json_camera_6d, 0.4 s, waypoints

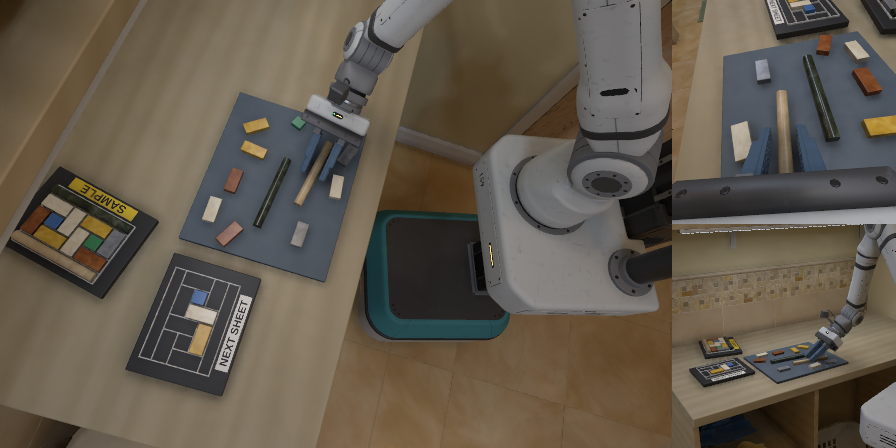R -38 -99 779, -42 85 31, -90 -43 -2, 27. Camera 733, 16 -31 -94
{"arm": {"position": [-0.038, -0.099, 0.779], "rotation": [-0.122, 0.290, -0.949, -0.901, -0.433, -0.017], "gripper": 0.027}}

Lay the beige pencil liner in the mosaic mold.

{"arm": {"position": [-0.038, -0.099, 0.779], "rotation": [-0.122, 0.290, -0.949, -0.901, -0.433, -0.016], "gripper": 0.011}}
